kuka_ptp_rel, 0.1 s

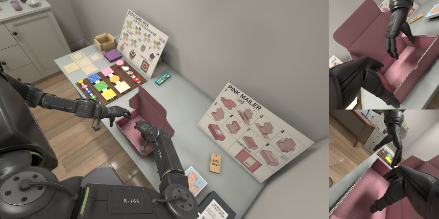R joints 55 41 -95 95 -78 28 123, 416 -48 86, 1 18 -98, 5 98 18, 74, tips 13 -4 105, 18 83 106, 4 82 106, -11 83 102, -23 82 89. L joints 3 31 -52 125 -10 -70 48, 373 65 108, 11 -3 -99, -96 24 -11, 81, tips 13 11 103, 18 -89 104, 3 -90 105, -10 -90 102, -23 -88 86. Torso joints 861. Base. Camera 218 -381 858, 41 39 -82, 74 -67 5

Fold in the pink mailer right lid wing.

R: PTP_REL {A1 -0.17, A2 0.00, A3 0.22, A4 -0.14, A5 0.52, A6 0.06, A7 -0.67}
R: GRIP(74.1)
L: PTP_REL {A1 0.02, A2 0.03, A3 0.03, A4 -0.04, A5 0.07, A6 0.06, A7 0.01}
